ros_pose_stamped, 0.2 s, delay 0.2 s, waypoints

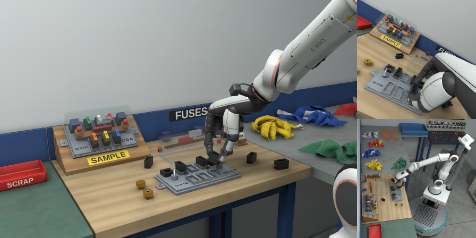R 327 -371 79, 21 1 -98, 59 -80 12, 18, tips 21 40 177, 22 94 178, 10 64 89, -14 61 79, -31 59 72. Base. Camera 310 536 415, 13 -96 -26, -99 -12 -2
pose: {position: {x: 0.3272, y: -0.3706, z: 0.0786}, orientation: {x: 0.943, y: 0.315, z: 0.103, w: 0.031}}
gripper: {position: 0.0178}
thumb: {thumb_x: 0.0214, thumb_y: 0.0399, thumb_z: 0.1767}
index: {index_x: 0.0218, index_y: 0.0940, index_z: 0.1782}
middle: {middle_x: 0.0096, middle_y: 0.0639, middle_z: 0.0893}
ring: {ring_x: -0.0141, ring_y: 0.0610, ring_z: 0.0795}
little: {little_x: -0.0311, little_y: 0.0593, little_z: 0.0723}
base: {forward: 0.0000, left: 0.0000, turn_left: 0.000}

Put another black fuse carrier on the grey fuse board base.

pose: {position: {x: 0.3278, y: -0.3683, z: 0.0587}, orientation: {x: 0.943, y: 0.315, z: 0.102, w: 0.030}}
gripper: {position: 0.0020}
thumb: {thumb_x: 0.0223, thumb_y: 0.0524, thumb_z: 0.1739}
index: {index_x: 0.0234, index_y: 0.0816, index_z: 0.1752}
middle: {middle_x: 0.0096, middle_y: 0.0634, middle_z: 0.0896}
ring: {ring_x: -0.0143, ring_y: 0.0615, ring_z: 0.0792}
little: {little_x: -0.0300, little_y: 0.0584, little_z: 0.0738}
base: {forward: -0.0005, left: -0.0005, turn_left: 0.002}
